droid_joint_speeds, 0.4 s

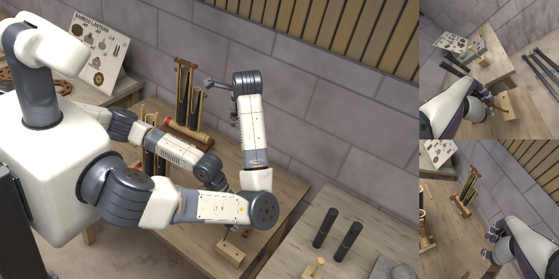R joints 59 32 -28 108 57 -102 16, 563 -167 445, 0 0 -100, 87 50 0, 23, tips 15 28 125, 21 66 126, 4 66 125, -12 66 122, -28 68 109. L joints 60 -15 -88 68 56 -51 6, 413 -302 166, 0 -1 -100, -20 98 0, 8, tips 12 -35 125, 21 -57 126, 4 -59 127, -12 -70 122, -28 -72 109. Torso joints 766. Base. Camera -249 -607 1133, 64 41 -65, 61 -79 10

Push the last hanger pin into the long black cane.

[0.00, 0.00, 0.00, 0.00, 0.00, 0.00, 0.00, 0.76, 0.000, 0.000, 0.000, 0.000, 0.000, 0.000, 0.000, 0.000, 0.000, 0.000, 0.000, 0.000, 0.000, 0.000, 0.000, -0.02, 0.07, 0.03, 0.08, -0.02, 0.02, 0.05, 1.00, 0.003, -0.012, -0.007, 0.003, 0.006, -0.002, 0.001, 0.010, -0.007, 0.000, 0.000, 0.000, 0.000, 0.000, 0.000, 0.000, 0.000, 0.000, 0.000]
